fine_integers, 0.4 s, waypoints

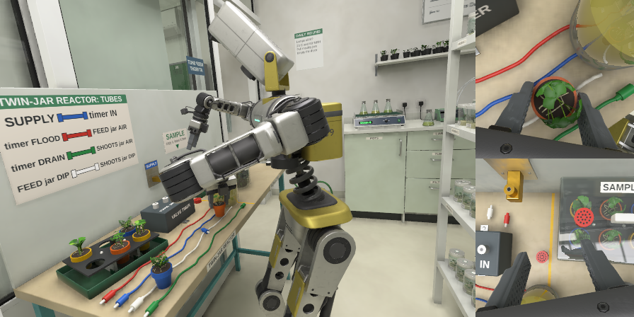R 347 -373 247, 41 -11 -91, -26 -97 0, 59. L 262 -121 57, 12 -40 -91, -96 -28 0, 49. Base. Camera 268 776 408, -10 -97 -21, -99 13 -10
34716,-37284,24657,29917,-3914,6615,5906,26162,-12124,5712,22730,-16990,4997,4867,0,0,0

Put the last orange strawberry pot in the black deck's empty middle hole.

34774,-37302,24647,29878,-3911,6599,5906,31630,-8792,10712,23786,-15784,5233,4570,-15,11,-2
